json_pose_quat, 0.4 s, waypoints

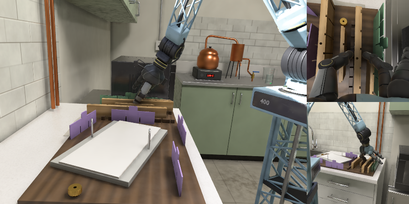R 504 -453 72, 44 -24 -87, -41 -91 5, 27, tips 0 -26 176, 30 125 157, 0 24 178, -30 124 157. Camera 865 462 331, -42 -87 -26, -90 42 6
{"arm": {"position": [0.504, -0.453, 0.072], "rotation": [0.077, 0.946, -0.197, 0.248], "gripper": 0.027, "thumb": [0.000, -0.026, 0.176], "index": [0.030, 0.125, 0.157], "middle": [0.000, 0.024, 0.178], "ring": [-0.030, 0.124, 0.157]}}

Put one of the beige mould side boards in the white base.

{"arm": {"position": [0.504, -0.453, 0.071], "rotation": [0.074, 0.946, -0.197, 0.245], "gripper": 0.002, "thumb": [0.000, -0.018, 0.175], "index": [0.030, 0.124, 0.156], "middle": [0.000, 0.014, 0.177], "ring": [-0.030, 0.125, 0.157]}}
